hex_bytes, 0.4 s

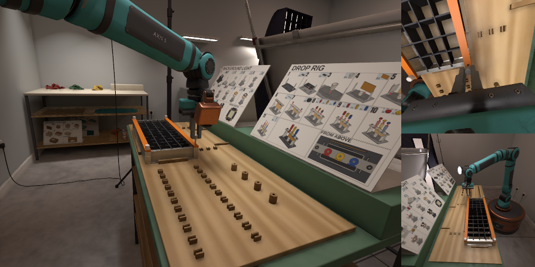R -7 202 691, 0 100 1, 93 0 37, 12. Camera 299, 1 27 96, 100 -5 0

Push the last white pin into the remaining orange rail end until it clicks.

7FA7FE899815807813FFB
